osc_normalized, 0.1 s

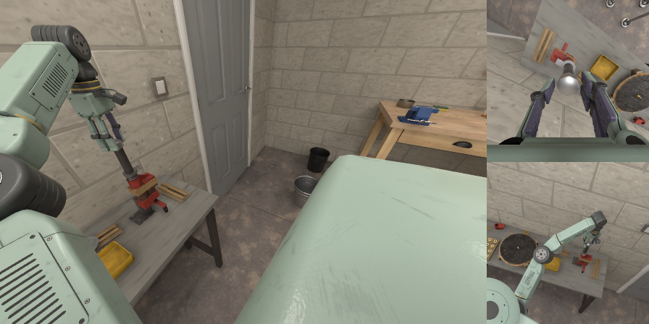R 806 -185 373, 0 0 -100, -65 76 0, 46. Base. Camera 209 -70 614, 49 -65 -58, -80 -61 0

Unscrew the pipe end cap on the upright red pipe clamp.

[0.000, 0.000, 0.000, 0.000, 0.000, -0.330, 0.23, 0.000, 0.000, 0.000]
